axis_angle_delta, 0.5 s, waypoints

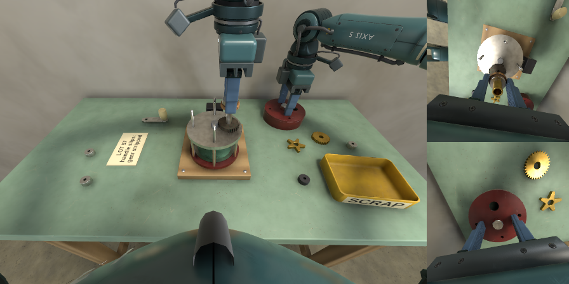R 568 -222 50, 0 0 -100, -100 0 0, 58. L 406 -33 169, 0 0 -100, 100 0 0, 37. Base. Head 0 46. Camera 110 0 356, 70 0 -72, 0 -100 0

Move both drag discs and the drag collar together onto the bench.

right position: -0.2 0.3 3.8
left position: -0.8 2.3 7.8; rotation: 0.60 -0.63 -0.49 0.1; gripper: 0.0
head: -0.1 -0.1
